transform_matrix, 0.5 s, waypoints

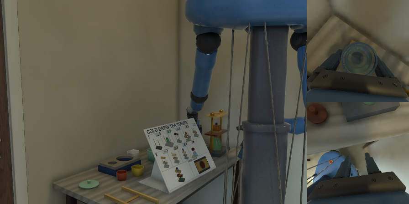R 349 -21 45, 36 26 -89, 80 -58 16, 44. L 720 246 73, 50 -6 -86, -13 -99 0, 92. Base. Camera -1254 347 531, 99 9 -11, 9 -100 0
right matrix: 0.477 0.800 0.364 0.349 0.771 -0.580 0.263 -0.021 0.422 0.155 -0.893 0.045; gripper: 0.044
left matrix: 0.857 -0.132 0.498 0.720 -0.115 -0.991 -0.065 0.246 0.502 -0.002 -0.865 0.073; gripper: 0.092
base: 0.000 0.000 0.000

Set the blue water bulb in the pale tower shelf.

right matrix: 0.477 0.800 0.364 0.348 0.771 -0.580 0.263 -0.022 0.422 0.155 -0.893 0.054
left matrix: 0.858 -0.133 0.497 0.720 -0.115 -0.991 -0.066 0.247 0.501 -0.001 -0.865 0.082; gripper: 0.075
